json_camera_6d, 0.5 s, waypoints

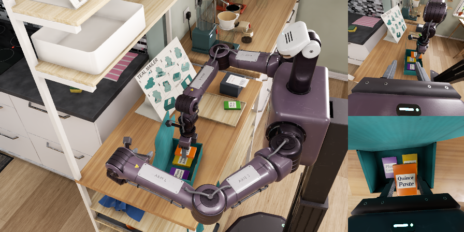R 55 156 1634, -2 70 71, 29 -68 67, 58. L -116 138 1339, 27 -20 94, 96 16 -25, 50. Base. Camera 1374, -5 -71 -70
{"right": {"position": [0.055, 0.156, 1.634], "rotation": [-0.957, -0.219, 0.192, 0.290, -0.681, 0.672], "gripper": 0.058}, "left": {"position": [-0.116, 0.138, 1.339], "rotation": [0.101, -0.968, -0.230, 0.956, 0.158, -0.246], "gripper": 0.050}, "base": [0.000, 0.000, 0.000]}

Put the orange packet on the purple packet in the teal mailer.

{"right": {"position": [0.020, 0.245, 1.640], "rotation": [-0.957, -0.220, 0.188, 0.289, -0.679, 0.675], "gripper": 0.056}, "left": {"position": [-0.116, 0.138, 1.339], "rotation": [0.101, -0.968, -0.230, 0.956, 0.158, -0.246], "gripper": 0.050}, "base": [0.000, 0.000, 0.000]}
